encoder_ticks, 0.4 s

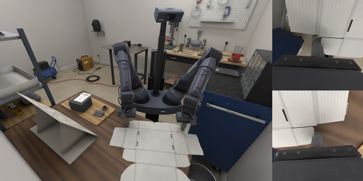R joints -16 22 -14 111 -20 50 17, 414 -213 12, 0 0 -100, -2 -100 0, 0. L joints -9 27 5 109 -28 53 31, 423 150 10, 0 0 -100, -2 -100 0, 0. Torso joints 441. Base. Camera 986 -112 640, -84 -7 -53, -9 100 1
1866,2302,1883,3314,1826,2613,2240,0,1948,2356,2106,3285,1732,2647,2399,0,441,0,0,2048

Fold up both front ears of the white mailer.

1844,2285,1891,3302,1830,2649,2255,0,1931,2337,2116,3270,1747,2685,2403,0,441,0,0,2048
